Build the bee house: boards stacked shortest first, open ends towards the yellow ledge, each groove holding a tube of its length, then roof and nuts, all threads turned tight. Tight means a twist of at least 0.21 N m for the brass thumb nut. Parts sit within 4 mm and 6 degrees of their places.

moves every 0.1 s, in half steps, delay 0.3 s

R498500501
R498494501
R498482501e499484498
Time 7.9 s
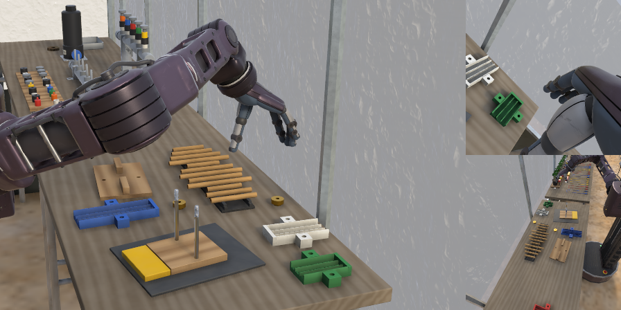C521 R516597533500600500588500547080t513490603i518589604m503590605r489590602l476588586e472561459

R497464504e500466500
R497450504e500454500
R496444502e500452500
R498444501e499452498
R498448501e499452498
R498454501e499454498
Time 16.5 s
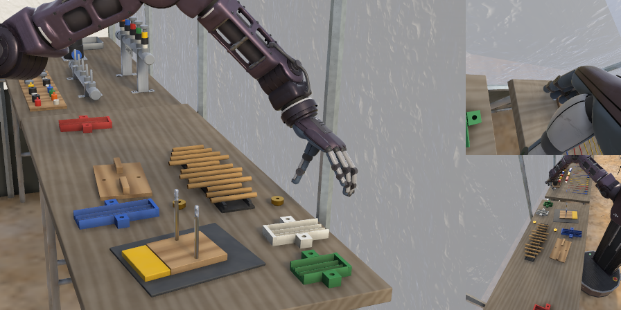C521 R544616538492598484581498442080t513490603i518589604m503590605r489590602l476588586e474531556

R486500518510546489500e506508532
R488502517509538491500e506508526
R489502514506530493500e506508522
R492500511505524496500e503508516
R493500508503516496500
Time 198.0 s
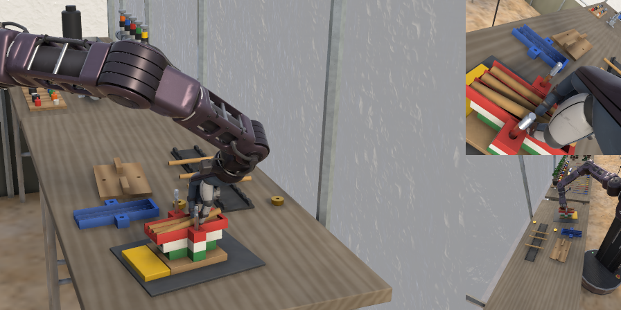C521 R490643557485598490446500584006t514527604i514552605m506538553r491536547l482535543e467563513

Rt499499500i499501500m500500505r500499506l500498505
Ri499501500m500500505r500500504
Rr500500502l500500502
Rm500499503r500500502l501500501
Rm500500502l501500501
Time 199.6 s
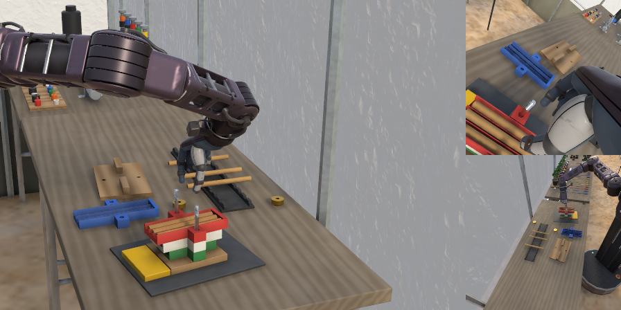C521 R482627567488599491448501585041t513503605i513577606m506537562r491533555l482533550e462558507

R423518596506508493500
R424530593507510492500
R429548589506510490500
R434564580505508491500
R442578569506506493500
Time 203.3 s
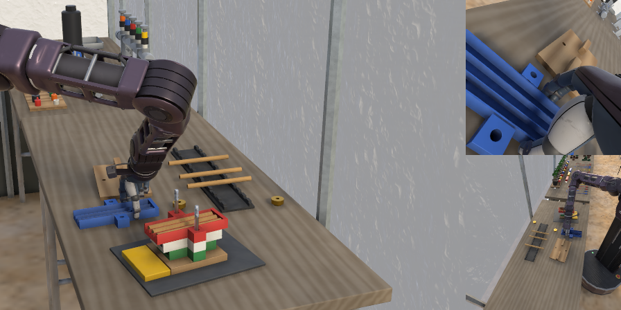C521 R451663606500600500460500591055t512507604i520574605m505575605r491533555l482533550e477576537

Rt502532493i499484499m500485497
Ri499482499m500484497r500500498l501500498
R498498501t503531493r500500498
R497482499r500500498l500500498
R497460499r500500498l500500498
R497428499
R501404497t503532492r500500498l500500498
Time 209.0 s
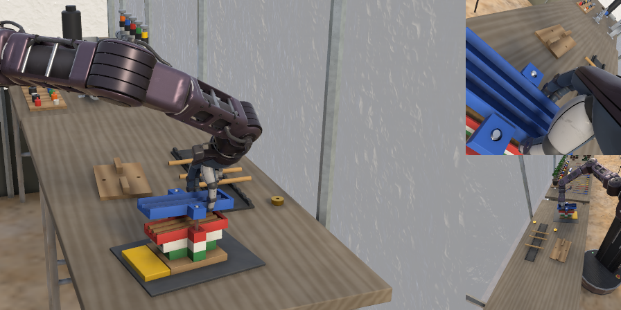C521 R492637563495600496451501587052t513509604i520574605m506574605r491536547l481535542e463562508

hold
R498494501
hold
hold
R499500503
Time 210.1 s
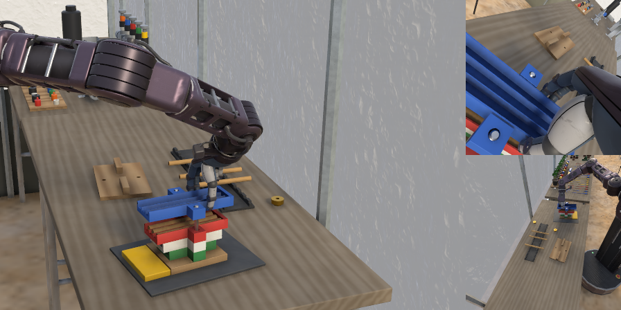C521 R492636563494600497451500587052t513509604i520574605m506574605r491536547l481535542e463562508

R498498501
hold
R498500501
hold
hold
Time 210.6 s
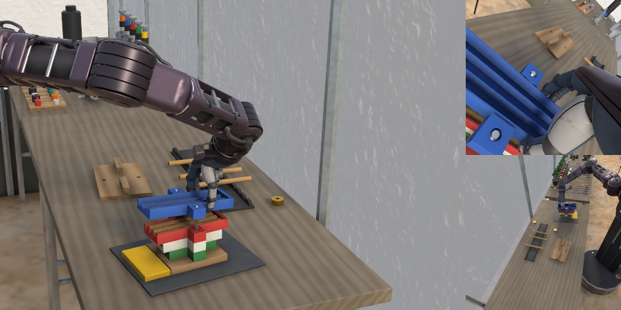C521 R492637563494600497451500587052t513509604i521574605m506574605r491536547l481535542e463562508

R498494501
R498490501
R498490501
hold
hold
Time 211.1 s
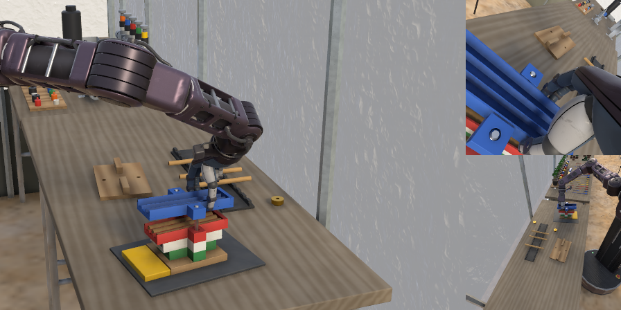C521 R492636563495600497451500587052t513509604i520574605m506574605r491536547l481535542e463562508

hold
R497500504500498500500
R497502504499498498500
R499504503
R499508503
R498510501
R498510501500498500500t502531492m499485498
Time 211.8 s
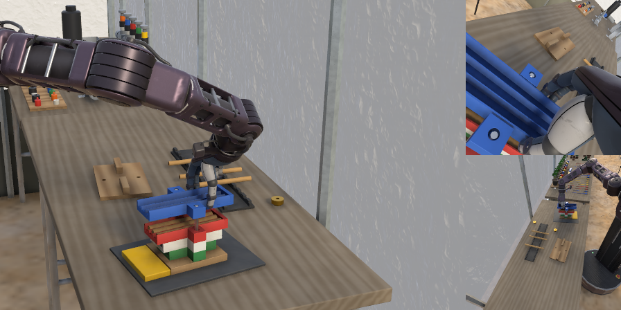C521 R492636563495600497450500587052t513509604i520574605m506574605r491536547l481535542e463562508

R498510501
R499510503
R499512503
R499512503
R498512501
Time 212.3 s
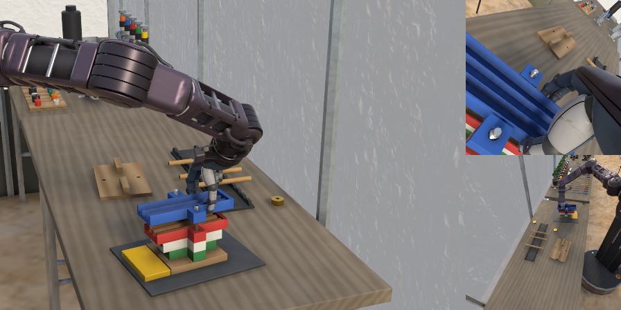C521 R492638563495600497450500586052t513509604i520574605m505574605r491536547l481535542e464562509

R498510501
R496510502
R497510504
R499508503
hold
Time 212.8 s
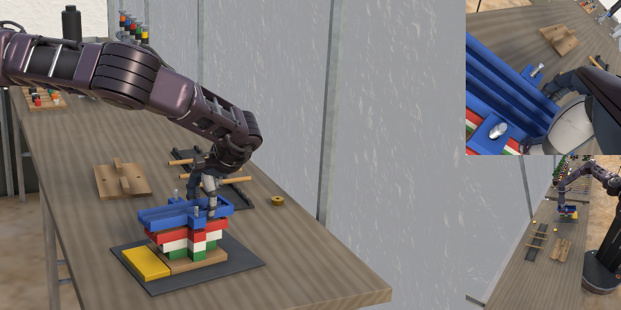C521 R492641563495600497450500586052t513509604i520574605m505574605r491536547l481535542e465563510

R498500501
hold
Rt501531492
Rt500524496i499487499m500488499
Rt500508499i500496500m500496500
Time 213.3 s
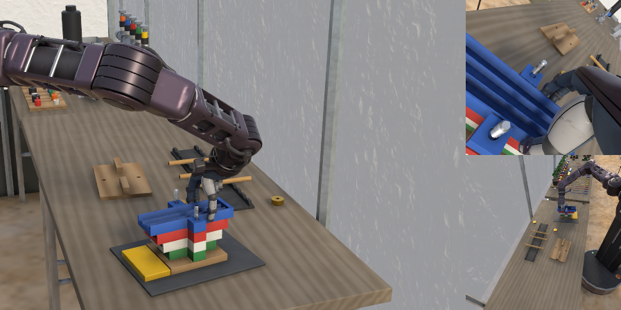C521 R492643563495600497450500586052t513509604i520574605m505574605r491536547l481535542e465564510

Rt500499500i500501500m500501500
Rt501497500i500503500m500503500
Rt501496500i500505500m500505500
Rt500487499i500511500m500511500r500500503l500499503
Rt500490500i500507500m500507500r500499503
Rt499494500i499500500m500501500r500498506l501498505
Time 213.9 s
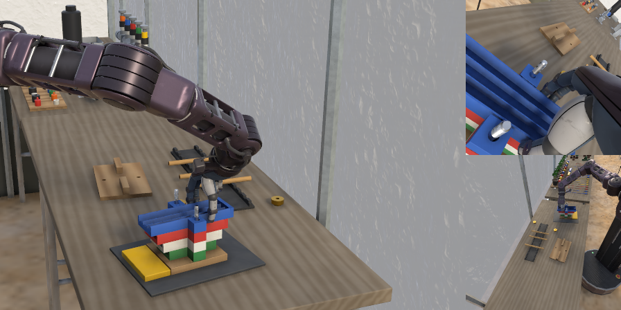C521 R492643563495600497450500586058t513506604i520576605m505577605r491536547l481535542e465564510

Ri500496500m500497500l501499502
Rt500501500m500497500r500500503
Rt500501500r500500502l500500501
Rt500501500
R498496501r500500502
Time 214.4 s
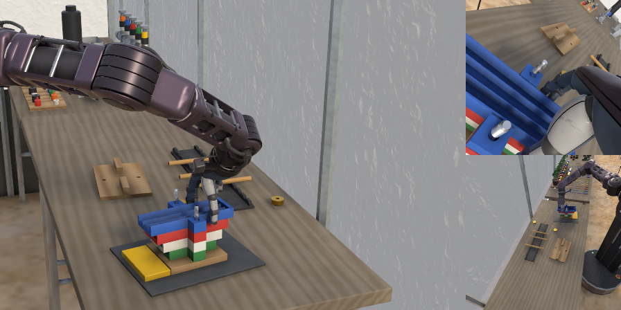C521 R492643563495600497450500586072t513497604i520581606m505582605r491534553l482533547e465564510

R498484501l501500501
R498466501l501500501
R499446503l500500501
R497432504l500500502
R498438501
R498454501
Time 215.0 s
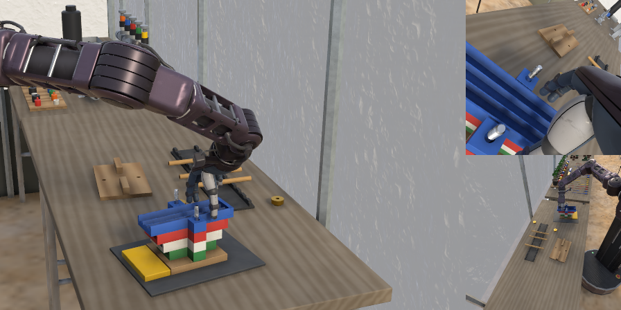C521 R492637563495600497450500586071t513497604i520581606m505581605r491534555l482533549e463562509

R498476501
hold
hold
hold
B504500501
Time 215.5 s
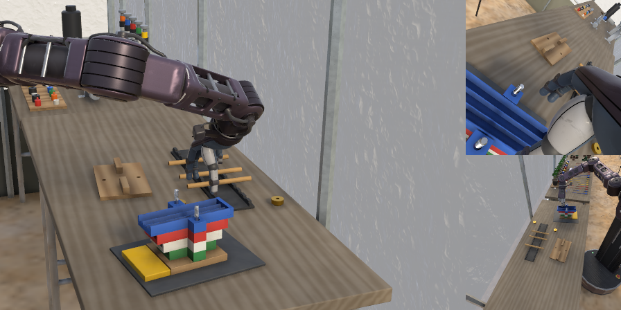C521 R492627563495600497450501586071t513497604i520581606m505581605r491534555l482533550e461559506

B516499504
B532498508
B546497512
B552497514
B552496513
B544497511
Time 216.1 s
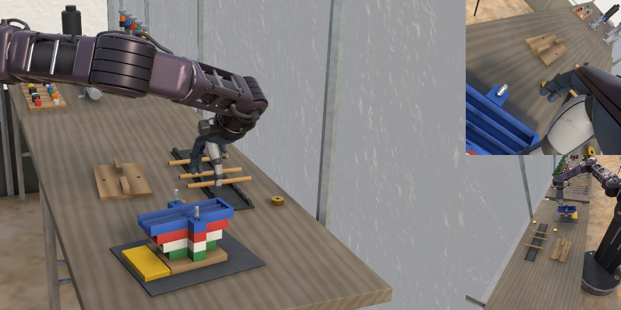C521 R496627576495600497448500585071t513497604i520581606m505581605r491534555l482533550e467560519

R495496494 B530498508
hold
hold
hold
hold
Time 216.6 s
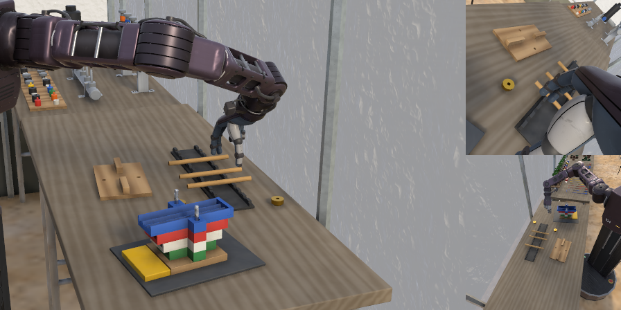C521 R503628600495600496445501583071t513497604i520581606m505581605r491534556l482533550e476559540

hold
hold
hold
hold
hold
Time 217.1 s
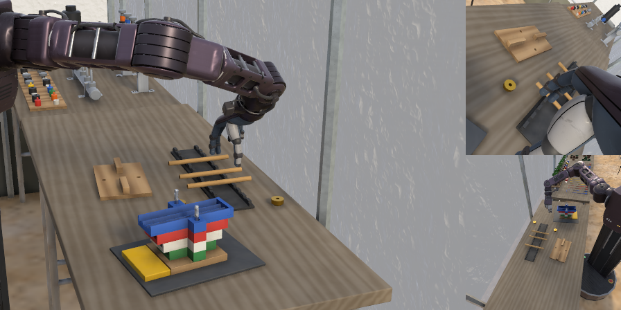C521 R503627598495600496445500584071t513497604i520581606m505581605r491534556l482533550e475559540

Ri499500500m500499500
Rt500498500i498502500m499488498
Rt500495500i495505499m499467485
Rt500493499i494507498m500461469
Rt500494499m501470461
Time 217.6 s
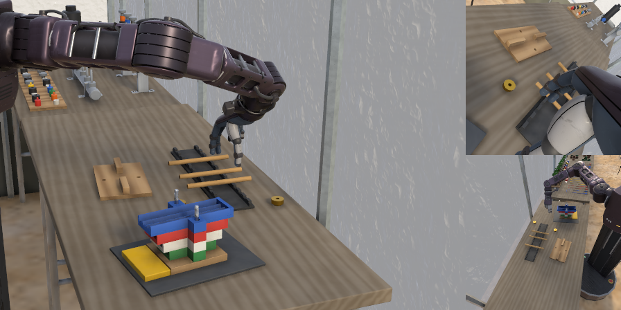C521 R503627598495600496445500584070t513497604i519582605m505578605r491534556l482533550e475559540

Rt500497499i497503499
hold
hold
Rm500500499
hold
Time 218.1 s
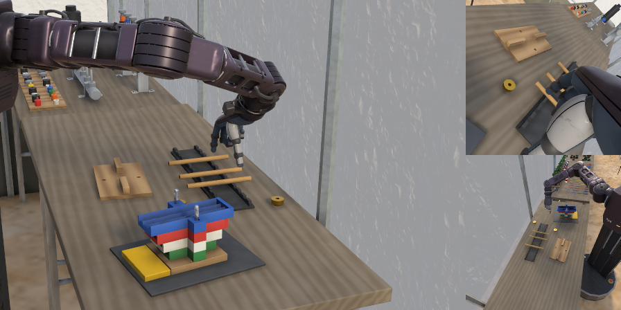C521 R503627598495600496445500584060t513490603i513589604m505536564r491534556l482533550e475559540

R498500505t500509502i500491502
R500500518498502501500t500517502i500482502
R499502536497504504500t500515501
R499508560496508506500t500511500i500488500
R500518580495510509500t500509499i500490499
R500528593494512511500t500512500i500489500
R500536599494512511500t500511500i500488500
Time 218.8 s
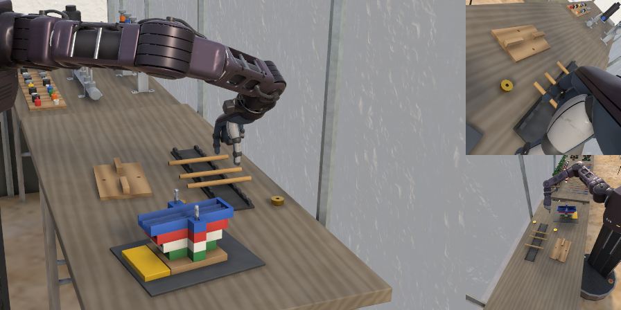C521 R503628602494600496447501584037t513505605i513572606m505536563r491534556l482533550e478560544

R500544599494514511500t500510500i500493500
R499548598494514511500t500508500i500494500
R499548596494514511500t500503499i500495499l500500499
R500550593494514511500t501511497i502485496m500500498r500500498l501500498
R500558580495512509500t500505499i500495499m500500499r500499500l501500500
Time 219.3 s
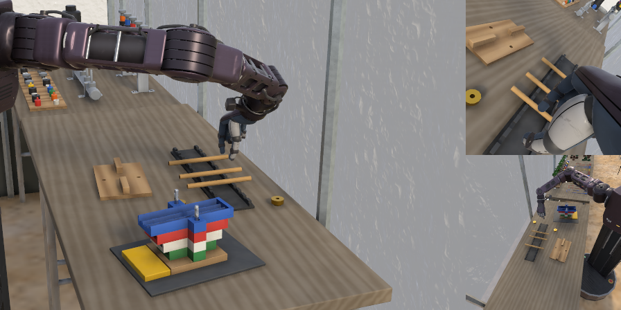C521 R503636625483598492455500590015t513519605i513557605m505536563r491534556l482533550e487568563

R499562560498508505500t501514496i502489496m500500498r500500498l501500499
R498556534499504503500t500500501i500503501m500500501r500500501l500500501
R498540514t499495502i499508502
R499522503
hold
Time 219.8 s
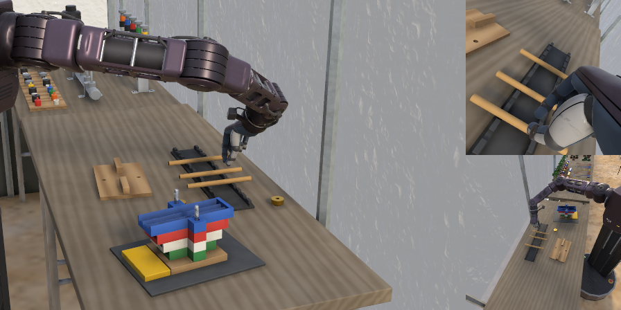C521 R503650644474596490464500593000t514532602i514545602m505536561r491534554l482533549e490577582

hold
hold
hold
R497498499
R496498497
hold
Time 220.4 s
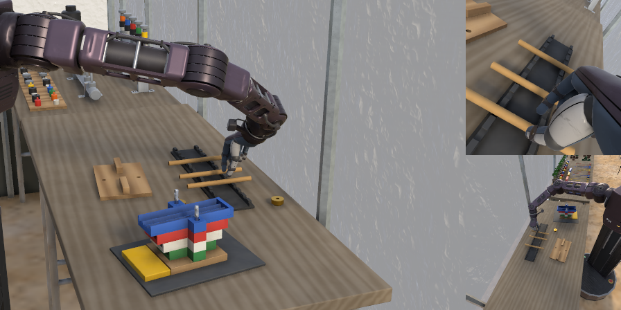C521 R503654645474596490464500593008t512524605i513554605m505536562r491534555l482533550e490579583

hold
R497498499
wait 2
R500510500
R500522500
R498530501
R498528501
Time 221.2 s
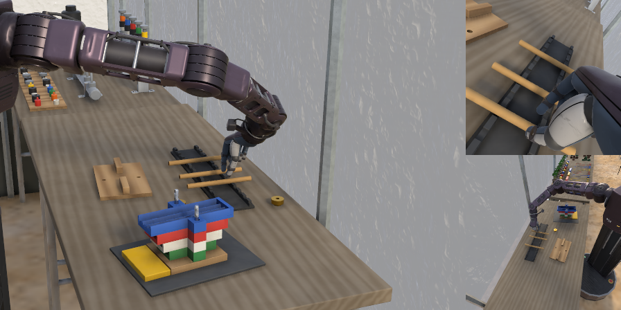C521 R503654644474596490464500593008t512524605i513554605m505536562r491534555l482533550e490579583

R497518499
hold
hold
Rt500506500i500496500
hold
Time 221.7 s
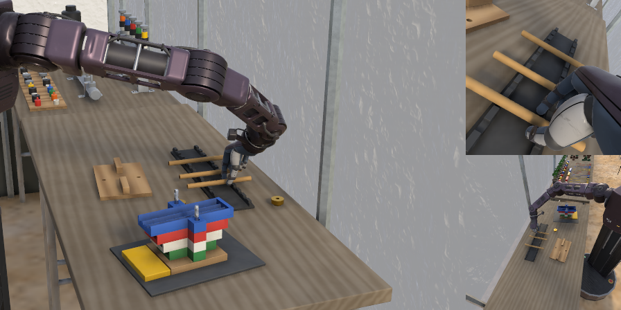C521 R503660644474596490464500593008t512524605i513554605m505536562r491534555l482533550e489582586

Rt500506500i500496500
Rt500506500i500496500
Rt500503499i500498499
Rt501507497i501493497m500500499r500500499l500500499
Rt501511495i502489496m500500497r500500497l501500498
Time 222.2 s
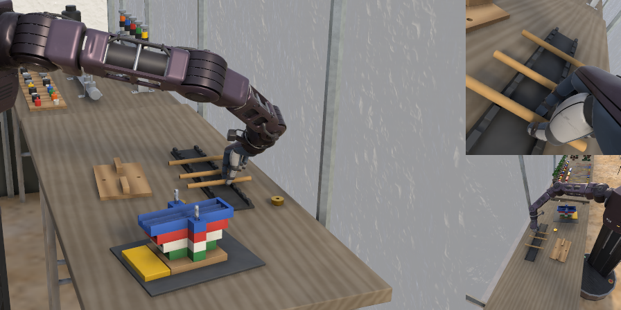C521 R503660644474596490464500593002t512530605i513551606m505536562r491534555l482533550e489582586

Rt501512495i502489496
Rm500500497l501500498
Rt501511496m500500497r500500498l501500498
Rr500500498
Rm500500497r500500498l500500498
R498496501
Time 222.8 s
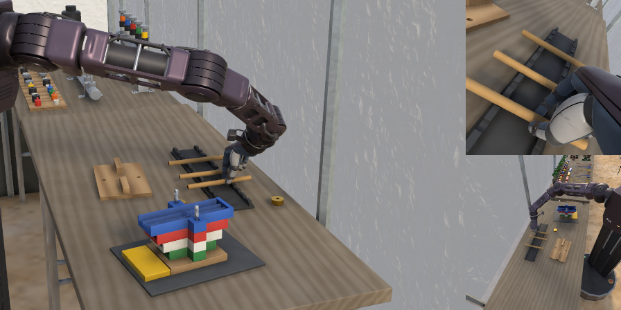C521 R503660644474596490464500593000t512531604i513550605m506537559r491534553l483533548e489582586

R498480501m500500497r500500498l500500498
R496460497
R495434485
R491416467502498499500m500501498r500501498l500501499
R486410442501496497500
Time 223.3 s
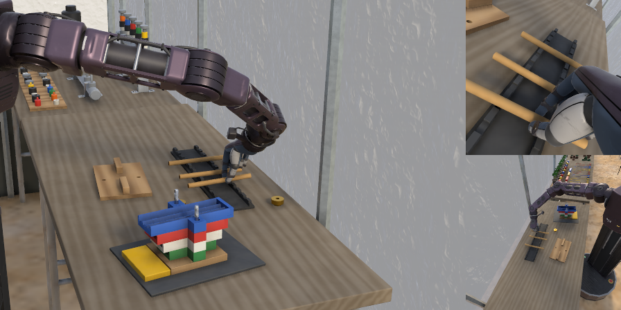C521 R503656644474596490464500593000t512531604i513550605m506537554r492534550l482533545e490580584

R483418422501494497500
R481426407501494497500
R479432404501494497500e471458401
R478438402501492497500e464466404
R476448398501492497500
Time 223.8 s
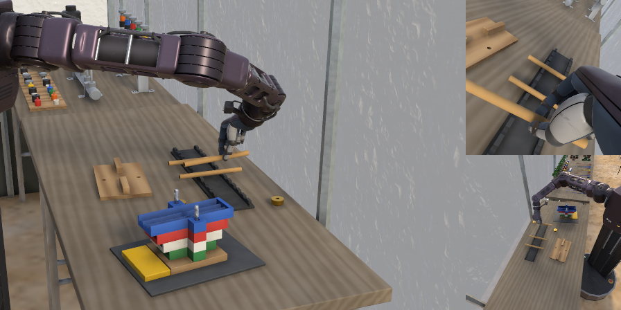C521 R500637630477597490461500592001t512531604i513550605m506538553r492535548l482534544e488568564

R478458391501492497500
R477470389501494497500
R476480388501494497500
R476490388502494499500
R475496386501492497500
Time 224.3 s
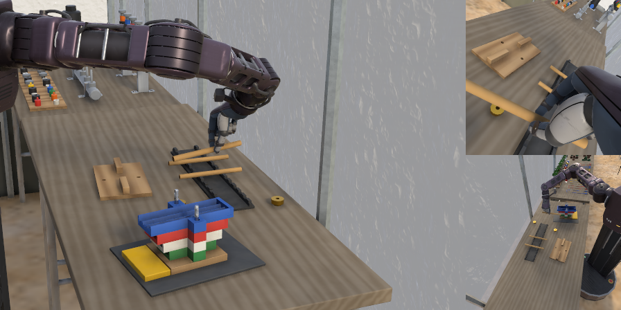C521 R496625604481598490456500590001t512531604i513550605m506538553r492535548l482534544e477560542

R477498385501492497500
R475500386501492497500
R477504389501494497500e450478464
R481522407t502511497r500501499l500501499e468482480
R485540430499496498500e489488494
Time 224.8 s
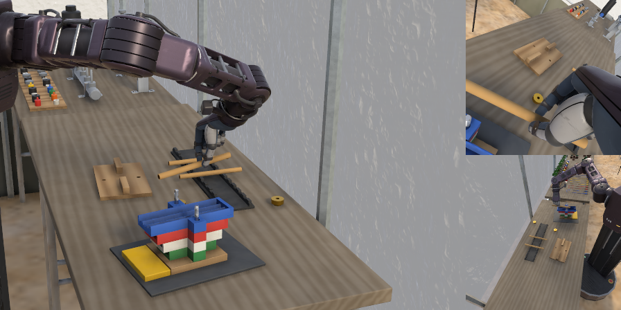C521 R490624576484598491451500587001t512531604i513550605m506538553r492535548l482534544e461555526

R492550464e510502506
R499544487e516506510
R500526500
hold
R497500504
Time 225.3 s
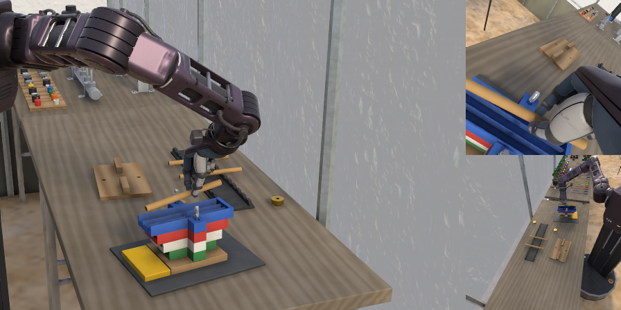C521 R487633560485599492449500586001t513531604i513550605m506538553r492535547l482535543e458553524

hold
hold
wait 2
R500500504
hold
R500500504
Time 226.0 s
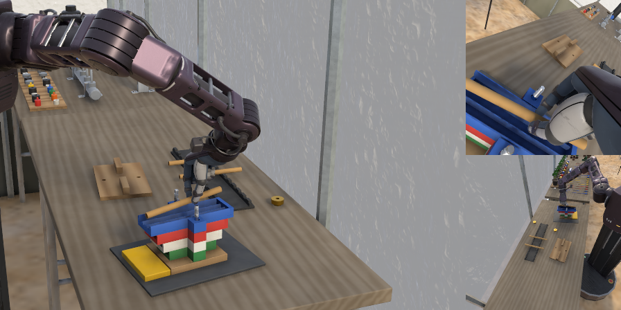C521 R487634561485599491449500586001t513531604i513550605m506538553r492535547l482535543e459554524

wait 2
R499508503499502503500
R501518502496504506500
R501526502
R501524502t502509497i501492498r500501500
R499516503500502500500t500503499i500497499r500501500
